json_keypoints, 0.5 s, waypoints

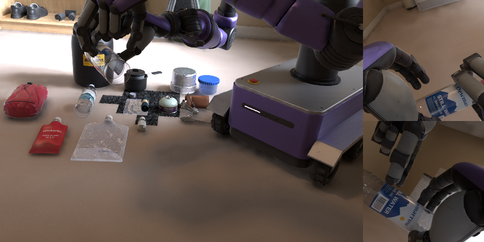R 813 -338 422, 77 -16 -62, 60 -16 79, 60, tips 26 43 217, 41 129 219, 11 129 219, -18 75 98, -39 73 89. L 856 -234 477, -4 -22 -98, -97 26 -2, 88, tips 26 -25 218, 41 -139 220, 11 -139 220, -17 -70 115, -37 -69 104. Camera 1433 587 755, -65 -61 -45, -70 71 7
{"right": {"points": [720.6, -318.9, 495.9, 789.1, -332.1, 390.3, 837.0, -344.6, 453.4], "thumb": [26.4, 42.9, 216.8], "index": [41.0, 129.4, 219.2], "middle": [10.7, 129.1, 218.6], "ring": [-17.5, 75.5, 97.9], "little": [-39.0, 73.4, 88.7]}, "left": {"points": [860.8, -208.1, 593.8, 803.7, -220.5, 475.8, 908.3, -248.2, 477.7], "thumb": [26.4, -24.5, 217.8], "index": [41.0, -138.9, 219.5], "middle": [10.8, -138.9, 219.7], "ring": [-17.2, -70.2, 115.4], "little": [-37.1, -68.5, 104.5]}}

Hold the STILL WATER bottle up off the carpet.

{"right": {"points": [720.7, -319.0, 495.6, 793.6, -333.2, 395.9, 832.6, -343.4, 447.2], "thumb": [29.3, 71.5, 209.7], "index": [40.2, 114.7, 216.0], "middle": [10.2, 116.0, 215.4], "ring": [-17.7, 75.9, 97.4], "little": [-38.3, 73.3, 88.8]}, "left": {"points": [858.6, -218.8, 543.5, 801.6, -231.6, 425.6, 905.9, -259.2, 427.5], "thumb": [26.4, -24.4, 217.8], "index": [41.0, -139.1, 219.5], "middle": [10.8, -139.0, 219.7], "ring": [-18.1, -70.2, 115.3], "little": [-36.6, -68.6, 104.6]}}
